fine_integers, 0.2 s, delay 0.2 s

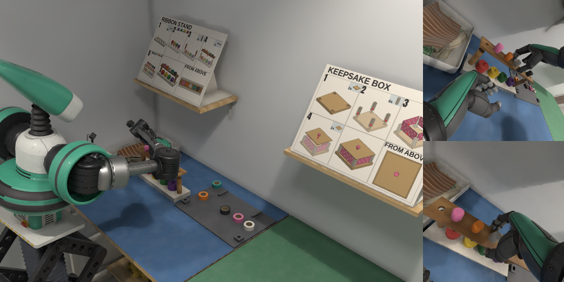R 580 15 130, 1 3 -100, 99 -16 1, 46, tips 15 15 125, 24 77 125, 6 77 125, -10 43 56, -22 42 50. L 460 106 90, -6 -97 -24, -96 -1 26, 22, tips 15 -28 124, 21 -66 126, 4 -66 125, -13 -66 122, -27 -68 109. Base. Camera -641 -1279 1165, 68 56 -47, 64 -77 1
58041,1486,13028,-23852,-20273,-449,4632,1455,1544,12451,2383,7657,12529,646,7695,12506,-1013,4260,5577,-2207,4177,5049,46013,10618,8986,14831,-11950,8600,2214,1503,-2842,12392,2098,-6552,12577,395,-6560,12503,-1266,-6601,12172,-2725,-6791,10924,0,0,0

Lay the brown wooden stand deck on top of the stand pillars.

58016,1423,12700,-23966,-20191,-528,3186,1649,4172,11866,2261,6326,12303,555,6450,12167,-1062,4210,5642,-2168,4179,5036,46000,10610,8998,14831,-11954,8604,2227,1499,-2839,12392,2119,-6529,12516,395,-6641,12539,-1269,-6606,12170,-2722,-6806,10925,4,-4,-3
